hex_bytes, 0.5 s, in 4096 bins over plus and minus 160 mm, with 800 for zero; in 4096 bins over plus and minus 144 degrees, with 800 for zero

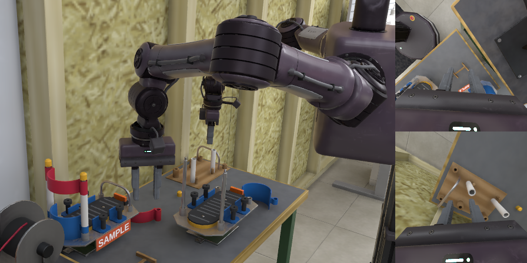R 80 638 1682, -2 100 0, 1 0 -100, 33. L -83 482 928, 0 100 1, -97 0 -23, 32. Base. Camera 760, 2 34 94, 100 -5 0

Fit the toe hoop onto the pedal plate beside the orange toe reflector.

7EC64F8FE7FD812835B29800800800800800800B5F800800800
